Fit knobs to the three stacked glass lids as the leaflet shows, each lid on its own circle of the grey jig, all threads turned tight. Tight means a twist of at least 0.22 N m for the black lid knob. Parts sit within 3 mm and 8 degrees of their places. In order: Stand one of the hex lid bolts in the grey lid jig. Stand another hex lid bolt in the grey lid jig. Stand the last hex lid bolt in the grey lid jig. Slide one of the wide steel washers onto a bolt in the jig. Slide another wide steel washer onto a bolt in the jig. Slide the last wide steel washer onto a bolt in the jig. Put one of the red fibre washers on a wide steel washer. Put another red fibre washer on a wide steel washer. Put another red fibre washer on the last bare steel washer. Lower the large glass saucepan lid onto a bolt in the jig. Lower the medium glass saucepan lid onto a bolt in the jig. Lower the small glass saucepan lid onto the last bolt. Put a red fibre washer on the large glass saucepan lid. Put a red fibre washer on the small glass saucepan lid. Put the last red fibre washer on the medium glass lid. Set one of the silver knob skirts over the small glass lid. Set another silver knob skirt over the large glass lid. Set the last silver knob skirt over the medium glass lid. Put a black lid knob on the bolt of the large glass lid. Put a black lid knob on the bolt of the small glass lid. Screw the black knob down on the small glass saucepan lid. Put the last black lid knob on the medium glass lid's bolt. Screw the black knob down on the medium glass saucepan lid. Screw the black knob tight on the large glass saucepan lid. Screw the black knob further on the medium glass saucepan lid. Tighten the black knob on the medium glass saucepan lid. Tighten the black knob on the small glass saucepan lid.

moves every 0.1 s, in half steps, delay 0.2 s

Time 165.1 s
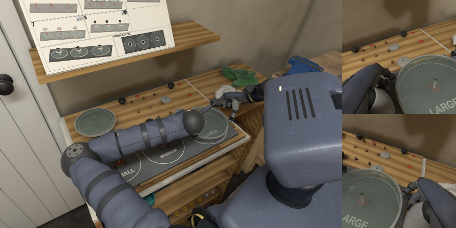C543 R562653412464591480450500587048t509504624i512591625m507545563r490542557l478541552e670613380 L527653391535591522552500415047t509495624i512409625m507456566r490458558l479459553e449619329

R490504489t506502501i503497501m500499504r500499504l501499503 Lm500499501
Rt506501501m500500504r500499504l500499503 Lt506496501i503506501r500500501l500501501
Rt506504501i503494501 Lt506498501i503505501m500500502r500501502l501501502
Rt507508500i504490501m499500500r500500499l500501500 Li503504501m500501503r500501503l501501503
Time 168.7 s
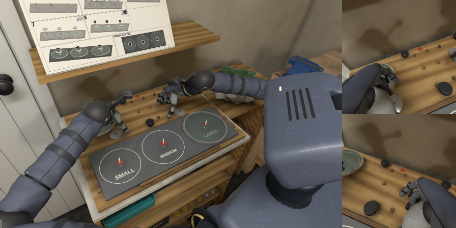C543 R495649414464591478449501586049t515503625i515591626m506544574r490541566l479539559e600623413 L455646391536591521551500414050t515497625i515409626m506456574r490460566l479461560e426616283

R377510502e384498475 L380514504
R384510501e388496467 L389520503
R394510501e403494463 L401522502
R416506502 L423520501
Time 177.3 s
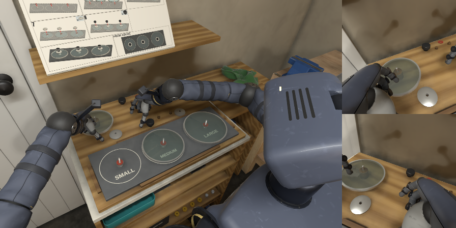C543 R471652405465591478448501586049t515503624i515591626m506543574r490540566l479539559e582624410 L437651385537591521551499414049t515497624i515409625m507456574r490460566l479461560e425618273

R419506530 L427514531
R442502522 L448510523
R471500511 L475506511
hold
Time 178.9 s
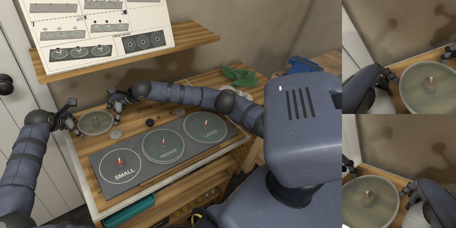C543 R447659413464591478449500586049t515503624i515591626m506543574r490540566l479539559e559625400 L418659395536591521551500414049t515497624i515409625m507456574r490460566l479461560e427621285

R486498492 L514500508
R485498489e488492492 L516500509
Rt504502501i502499500 L514498508t503499501
R491496491 L513496506t505499501
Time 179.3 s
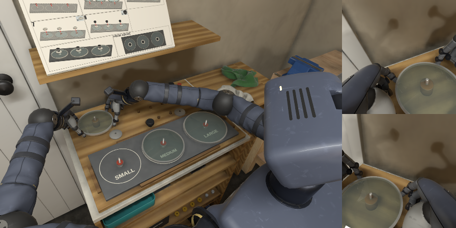C543 R445659412464591479449500586052t511501624i513592625m506543574r490540566l479539559e556624398 L420659397536591522552500414051t511498624i513408625m507456574r490460566l479461560e427621286

R492486492t507503501i503498500 L513486506i503502501
R493474490t506505501i503496501 L511476505t508498501
R495464487t506509501i502492501m500500497r500500498l500500498 L512466503i504503502
R497462483t506510501i503491501r500500497 L515464500t509498501i505504502
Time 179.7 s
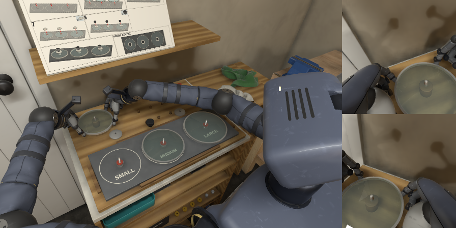C543 R445657412464591479450500586052t510501624i513592625m506543574r490540566l479539559e556623398 L420657397535591522552500414051t511498624i513408625m507456574r490460566l479461560e427620286

R505464474m500500497r500500497l501500497 L523464488t505497501i503506501
R513466462t507508501m500500497r500500497 L530466476t504493500i502510500m500500498r500500498l500500498e495480472
R520468450t507507501i503493501m500500497r500500497l501500498 L540470463t503488500i502513500m500500497r500500497
R527472440t507506501i503494501m500500497r500500497l500500498 L547474453t504487501m500500497r500500497l501500497
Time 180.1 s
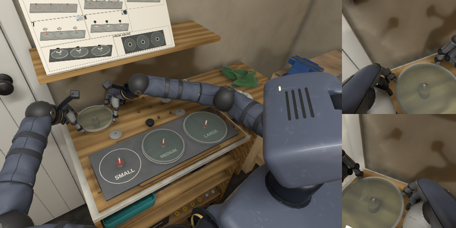C543 R447650409464591479450500586050t509502624i513591625m506544570r490540562l479539556e557620400 L422650393535591522552500415051t511498624i513409625m507456573r490460565l479461559e426617282

R534482428m500500497l500500498e526494516 L554484443t505490501i503511501m500500497r500500497
R541490418t507505501i502495501r500501499l500501499e522494514 L559492432t506494501i503508501m500500497r500500497l501499498
R550496406 L569498419t507495501i503506501m500500497r500500497l500500498
R557498396t507506501i502493501r499502499 L573500410t507496501m500500497l500500498
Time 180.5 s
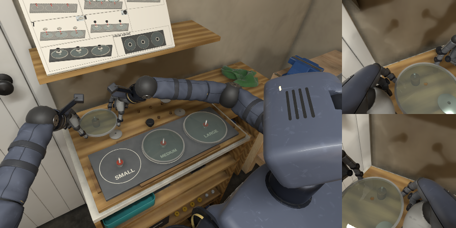C543 R455646396464591479450500587051t509502624i512592625m506544567r490540560l479540554e563619403 L431646381535591522552501415049t509497624i512409625m507456569r490460561l479460556e425615269

R556500398t507508501i503491501m500501499l500501499 L572500412r500499498l500499498
R550498406t507509501i503490501m500501498r500501498l500501498e502502501 L567498418t507493501i503509501m500500498
R542502420m500501498r500501498e498498499 L559502432t507490501i503510501m500499498r500499498l500499498
R535506432t508509501i504491501m500500498r500501498e496502498 L551508444i503511501m500499498
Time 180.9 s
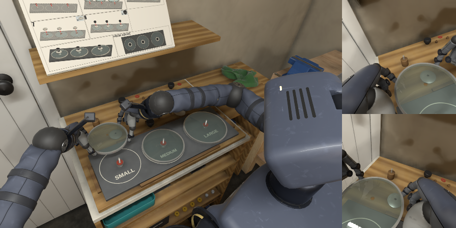C543 R468646377464591480450499586051t509502624i512592625m506544565r490542559l479541553e566621405 L443646362535591522552501415051t509498624i512409625m507456566r490459559l479459553e428615251

R527514444t508508501l500500499e492510494 L545516454m500499498r499499498l500499498
R522522451i503492501e492514494 L539524462i503510501
R516522459t508507501i503493501e492510494 L533524471t507491501m500500499
R510516467m500500501r500500501l500500501 L527518479t508492501m500500499r500499499
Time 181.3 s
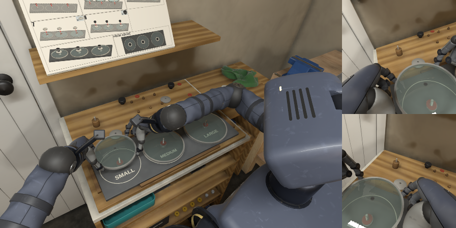C543 R475649366464591479450500586051t509502624i512591625m506544564r490543557l478541552e566622405 L450649351535591522552501415051t509497624i512409625m507455564r490458557l478458551e431614240

R503508479t508506501i503494501 L521510492i503509501
Rm500500502 L515504500
Ri503493501
hold
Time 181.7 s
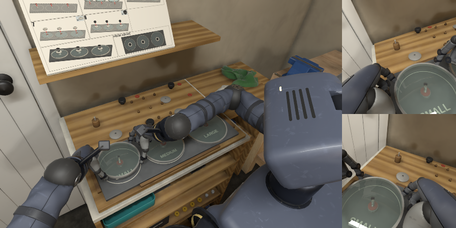C543 R477651362464591479450500586051t509502624i512592625m506544564r490543558l478541552e566623404 L452652348535591522552500415051t509497624i512409625m507455563r490458556l478458551e433614237

hold
R495500491 L512502503
R495504491 L512504503
R495506491 L512506503
R494506493 L512508503
R494506493 L512508503
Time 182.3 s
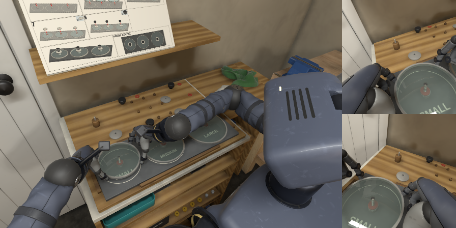C543 R477652362464591479450500586051t509502624i512592625m506544566r490543558l478541552e566624404 L452652347535591522552500414051t509498624i512409625m507455563r490457556l478458551e433614236

R494506493 L512508503
hold
hold
hold
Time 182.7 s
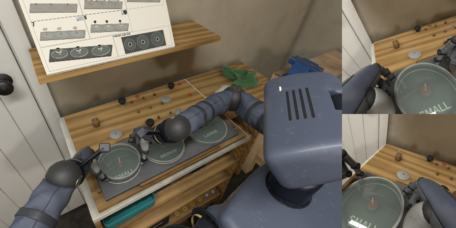C543 R477654362464591479450500586051t509502624i512592625m506544566r490543558l478541552e566625404 L452654347535591521552500414051t509497624i512409625m507455563r490457556l478458551e433614236

R494506493 L511508505
R494514493 L511516505
R496518494 L512520503
R496516494t506505501i502494501m500500499 L512516503t507494501i502506501
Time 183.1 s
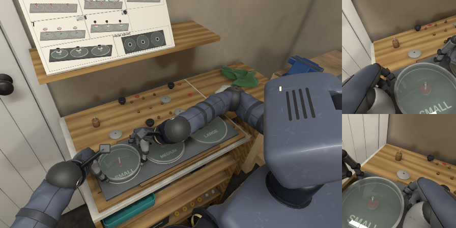C543 R477655362464591479450500586051t509502624i512592625m506544566r490543558l478541552e566625404 L452656347535591521552500414051t509498624i512409625m507455563r490457556l478458551e433614236

R500510496t502502500i501498500m500500499 L508510501t502498500i501502500
R503504497t500499500i500501500m500500501 L503504499t500501500i500499500
R504504500t500498500i500502500m500500501 L499504497t500502500i500499500
R507502503t499498500 L495504496
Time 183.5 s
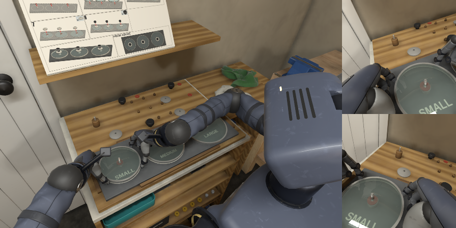C543 R478657362464591479449500586052t510502624i512593625m506544565r490543558l478541552e567627404 L453657347536591522551500414051t510497624i512407625m507455563r490457556l478458551e433614236

R509502504 L492504494
R509502504t498499500 L491502491
R509502504t498499500 L490502493t497501500
R508500506 L492500494t496501500
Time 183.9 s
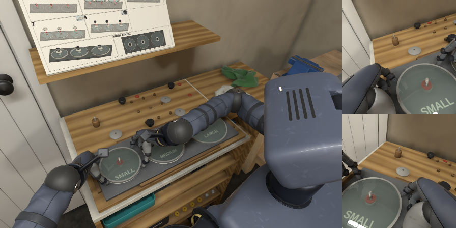C543 R479657363464591478449500586054t510500624i512594625m506544566r490543558l478541552e569627405 L451658346536591521551500414053t512499624i512407625m507455563r490457556l478458551e434614235

R508496506t497500500 L494496495
R507488503 L493490497
R504476502t500501500m500500501r500499501l500499501 L495478498t499500499i500499500m500500501r500500501l500500501
R503468503t507503500i504495499m500499508r500498508l501498507 L499468502t507499500i504504499m500502512r500502510l501503509
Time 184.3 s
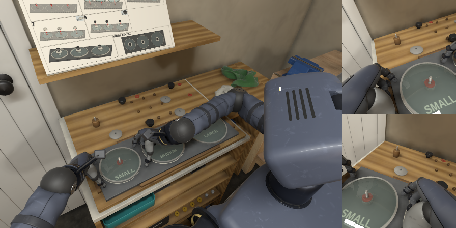C543 R481657364464591478449500586055t508499624i512594625m506544566r490543558l478541552e570627406 L450657345536591521551500414054t508500624i512407625m507455563r490457556l478458551e434614234

R508472517501498498500t507506497i503488488m500499508r500498508l501498507e515476511 L505474518498504505500t507495498i503512486
R518480534502494496500t505510491i503486483 L508486541492510512500t506490492i503514483
R530482560505492494500t503513484i502489486 L513492569488516521500t503487483i502510486
R541478580506488492500t501510486i502490494 L517490591485520528500t501490485i502510495e457504630
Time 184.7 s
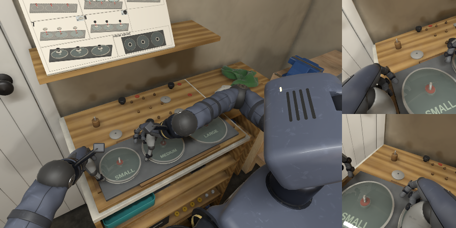C543 R483651367465591478447500585040t515507621i515581614m506543574r490540566l479539559e574623408 L450652349533593518548500412040t515494622i515420613m507457574r490460566l479461560e432614239

R550476594507486490500t501510491i501490499 L522490608485522533500t500490490i501509499
R555480603507484490500t501510497i501495500 L525494616486524536500t501490497i501505500
R556492606509482491500t500505499i500497500 L526502619488524536500t500497500e498488661
R556502606509482489500 L523504620491522535500t500499500i501504499m500500498r500500499l500500498
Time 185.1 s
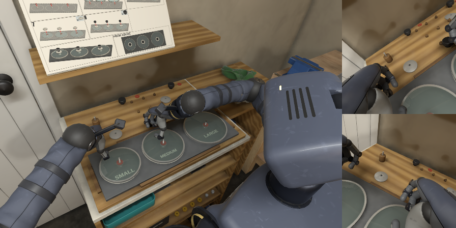C543 R493647386474594480439500579020t517521607i517569608m506543574r490540566l479539560e592619413 L454650370513599504533500406021t516480607i517430608m507457575r490459566l479461560e425615270

R556510606509484489500 L523506620492520533500t500499500i500502500m499500500r500501500l500500499
R557512604509484491500t500501500e580496498 L523508620495518531500t501497499
R557516604510484491500t500499500i500499500e568496495 L522508622496518529500t501499499i500501500
R558514607511484490500t501501499i501496498m500500499r500500499l500500499e560498494 L522508622498516525500t500497499i500503499m500500498r500499498l500500499
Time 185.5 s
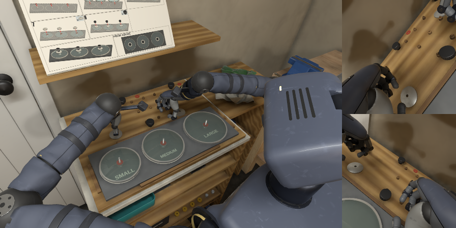C543 R506648409484597483430500571018t516523607i517569608m506543574r490540566l479539560e609618413 L458652396489599497518499402017t517477607i517433608m506457574r490460566l479461559e431612301

R557516604511482490500i500499500m500500501r500500501l501500500e552500492 L522508622498514523500t500499500i500500499m500499500r500499500l500500501
R557514604512482492500t500503499i500498499m500500499r500500499l500500499 L521508621502514521500t500498500i500498500r500500501
R557516604512484492500t500502501i499502501m500500501r500500501l500500501 L519508620501512518500
R555514603512484492500t500501501 L520510618502508516500
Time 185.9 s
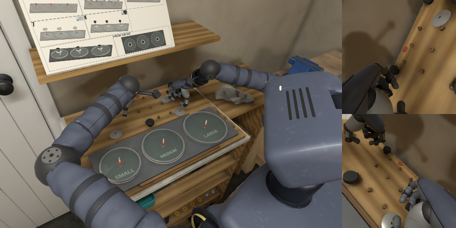C543 R518652432492599490421500561015t517525606i517567607m506543574r490540566l479539559e621618412 L462653422472596497507499400015t517475606i518433607m506456574r490460566l479461559e445610325

R550514594510484491500 L517510610501506512500
R547512582510486493500 L513510598503506508500
R539510565509490495500 L509508578
R528506550508492497500 L506508560503502503500
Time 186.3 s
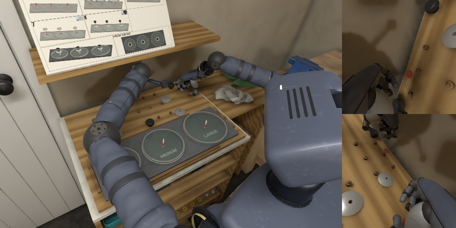C543 R529654450498600496415501553015t517526607i517568608m506543574r490540567l479539560e624619411 L466654443464593498502498400015t517474606i518432607m506456574r490460566l479461560e461611340

R516502529 L502506534
L499504513
R498500499
hold
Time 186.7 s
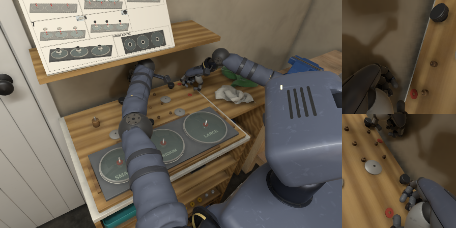C543 R534656460500600499413500549015t517526607i517568608m506543575r490540567l479539560e624620411 L468656453462593499501499400015t517474606i518432607m506456574r490460566l479461560e482612350

hold
hold
R500520500 L500520500
R500538500 L500538500
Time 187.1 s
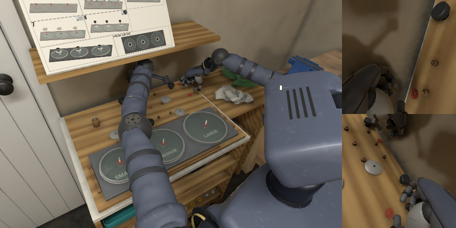C543 R534656460500600500413500549015t517526607i517568608m506543575r490540567l479539560e624620411 L467656453462593499501500400015t517474606i518432607m506456574r490460566l479461560e481612350

R502544501 L500542500
R502536501t501504500i501495500e505508498 L502534501t500496500i500504500
R501526498t501505500e503504499 L500526500
R498516499i501495500e500502500 L500516500t500496500i500505500
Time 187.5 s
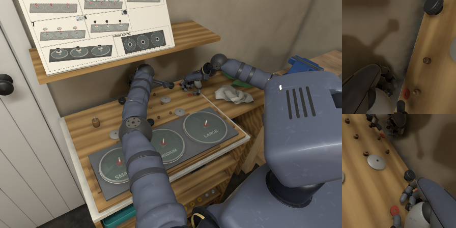C543 R534664460500600500413500549014t517526607i517567608m506543575r490540567l479539560e625623410 L468664453462593499501500400014t517473606i518432607m506456574r490460566l479461560e481616350

Ri501495500 L500508500i500505500
R500506500i500495500
Ri500498500 Lt500498501i500504501
Rt500500499i500499499m500500499r500500499l500500499 Lt500498500i500504501
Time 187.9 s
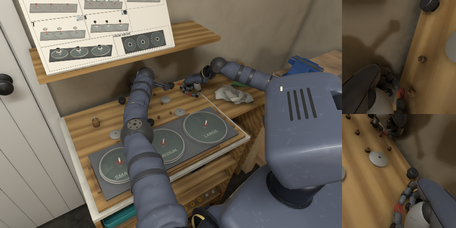C543 R534665460499600500413499549007t518530607i518561608m506543575r490540567l479539560e625623410 L467665454462593500501500400007t517469606i518437607m506456574r490460566l479461560e482617350

Rt500503498i501497498m500500497r500500497l500500497 Lt500497500i500504501
Rt500505497i501495497l501500497 Lt501497500i501504501
R501498498m500500497r500500497 L499500497t500497500i500504501
R502488496t500505498i501493498m500500497r500500497l501501497 L500490496t500497500i500504501
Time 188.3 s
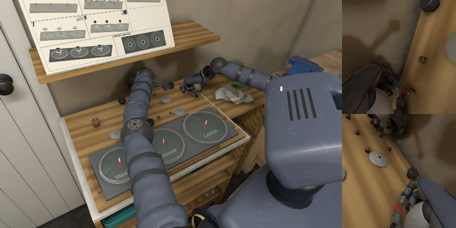C543 R534665460499600500413499549007t518531606i518562607m506543572r490540564l479539558e625623410 L468665454462593500501500400003t517466606i518441607m506456574r490460566l479461560e482617350

R501476487m500500497r500500497 L503480488i500505500
R505468474m500500497r500500497l500500498 L510470478t500498500i501506499e452478481
R509472449m500500497r500500497l500500498 L520474456t500497500
R514476430 L526482437
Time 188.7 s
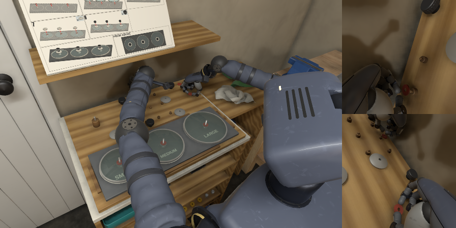C543 R534662457500600500413500549007t518531607i518562608m506543568r490540561l479540555e627622410 L468661451462593500501500400000t517463606i519446608m506456574r490460566l479461560e476615348

R518478411t500505497m500500497r500501497l500501498 L532484418t500496500
R519476393e548484482 L542482401t500496500i500501500
R523474379e548482480 L547480390t500498500i500501500
R525472375i501493496m500501498r499501499l500501499e541484481 L549480384t501498498i501503498m500500499r500500499l500500499
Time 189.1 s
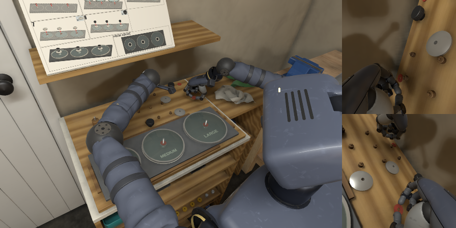C543 R538657439500600500413500549007t518531607i518562608m506544565r490541557l479541552e636620407 L475658435462593500501500400000t517460607i519448608m506456574r490460566l479461560e458611338

R523474379e531486485 L549484384i501504498m500500497r500500497l501500498
R520476386e520486489 L549482386l501500497
R518482405m500501499r500502499e512488492 L549482386i500503499m500500497r500500497
R515492428 L549480386m500500497r500499498l500499498
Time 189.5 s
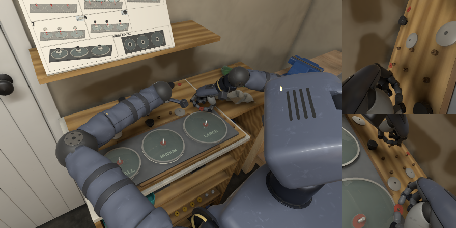C543 R543651413500600501413499549007t518531607i518562608m506544563r490542557l478542551e644616403 L485654410462593501501501400000t518460606i520449608m506456572r490460564l479461558e447607327

R509498456 L549480390r500499498
R504502482 L546482398r500499498l500499499
L536488413l500500499e495488491
L529496434t500498499i500502499l500500499e497490497
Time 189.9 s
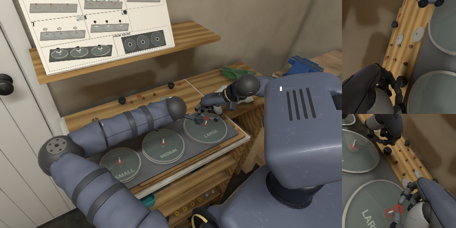C543 R545650402500600500413500549008t518531607i518562608m506545562r490543556l478542551e645616402 L495650386462593500501501400000t518460606i519449608m506456569r490459561l479460556e443605322

L518500460e502494501
L507500484e502496501
hold
Li500501499
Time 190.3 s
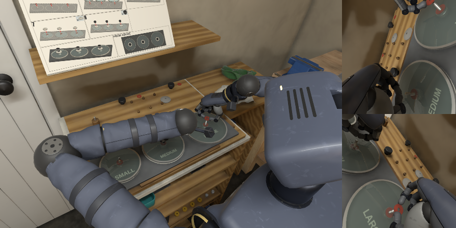C543 R545650402500600500413500549008t518531607i518562608m506545562r490543556l478542551e645616402 L499650376462593500501500400000t517461606i519449608m506456569r490459561l478460555e442603321

hold
R499502497
R501506494
R501508494
R500508500
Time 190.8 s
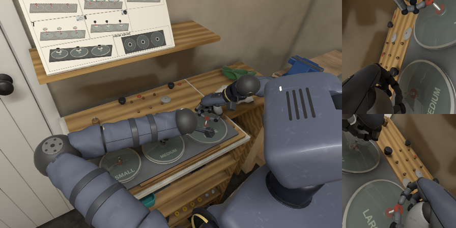C543 R545650402500600500413500549008t518531607i518562608m506545562r490543556l478542551e645616402 L499650376462593499501500400000t517461606i519449608m506456569r490459561l478460555e442603321

R498510504
R499510502
R500508500 Lt500499499
hold
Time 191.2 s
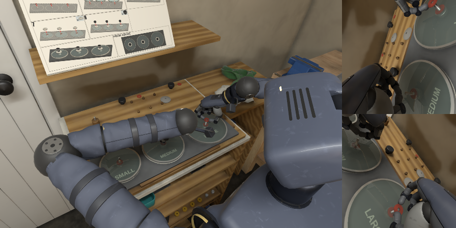C543 R544652402500600500413500549008t518531607i518562608m506545562r490543556l478542551e645617402 L499650376462593499501500400000t517461606i519449608m506456569r490459561l478460555e442603321

R500502500
Li501501499
hold
R500504500 L498500505i500500499
